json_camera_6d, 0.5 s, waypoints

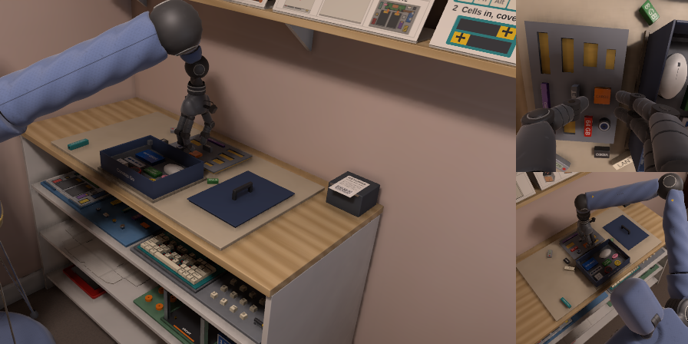R -213 -103 1677, -7 88 47, -65 32 -69, 44, tips 0 -34 177, 15 33 179, -15 33 178. Base. Camera 782, 7 -88 -47
{"arm": {"position": [-0.213, -0.103, 1.677], "rotation": [0.757, 0.358, -0.546, -0.649, 0.318, -0.691], "gripper": 0.044, "thumb": [0.000, -0.034, 0.177], "index": [0.015, 0.033, 0.179], "middle": [-0.015, 0.033, 0.178]}, "base": [0.000, 0.000, 0.000]}

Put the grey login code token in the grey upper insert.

{"arm": {"position": [-0.273, -0.174, 1.810], "rotation": [0.991, 0.116, -0.067, -0.113, 0.461, -0.880], "gripper": 0.055, "thumb": [0.000, -0.039, 0.177], "index": [0.015, 0.038, 0.178], "middle": [-0.015, 0.038, 0.178]}, "base": [0.000, 0.000, 0.000]}
